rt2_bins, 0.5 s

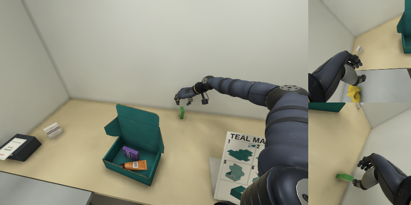R 607 -508 151, 27 -21 -94, 61 79 0, 44, tips 15 18 125, 21 77 126, 4 76 125, -13 77 122, -28 79 109. L 471 280 311, 4 -1 -100, -98 21 -4, 31, tips 15 -24 125, 21 -70 125, 4 -70 125, -13 -71 121, -27 -73 109. Base. Head -28 38. Camera 127 -41 660, 70 -37 -62, -47 -88 0

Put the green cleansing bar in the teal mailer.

0 130 119 107 130 128 138 139 128 128 128 128 128 128 128 128 128 128 128 128 128 128 128 128 128 128 128 128 128 173 128 128 128 128 128 128 128 128 128 128 128 128 128 128 128 128 128 128 128 128
